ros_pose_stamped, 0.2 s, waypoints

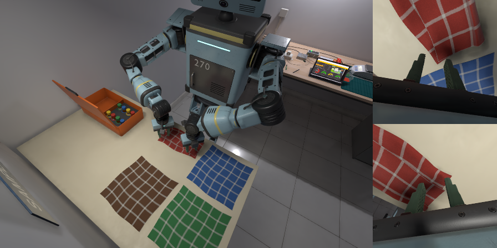R 397 -84 59, -3 0 -100, 77 -64 -2, 39. L 390 97 60, -3 1 -100, -77 64 3, 38. Base. Camera 860 317 831, -58 -33 -74, -54 84 6
right_pose: {position: {x: 0.3967, y: -0.0840, z: 0.0594}, orientation: {x: -0.904, y: -0.427, z: 0.014, w: 0.005}}
right_gripper: {position: 0.0385}
left_pose: {position: {x: 0.3901, y: 0.0971, z: 0.0600}, orientation: {x: 0.423, y: -0.906, z: -0.010, w: 0.012}}
left_gripper: {position: 0.0381}
base: {forward: 0.0000, left: 0.0000, turn_left: 0.000}

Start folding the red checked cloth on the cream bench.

right_pose: {position: {x: 0.3985, y: -0.0850, z: 0.0614}, orientation: {x: -0.932, y: -0.362, z: 0.014, w: 0.006}}
left_pose: {position: {x: 0.3919, y: 0.0984, z: 0.0620}, orientation: {x: 0.359, y: -0.933, z: -0.011, w: 0.011}}
base: {forward: 0.0002, left: -0.0001, turn_left: 0.000}
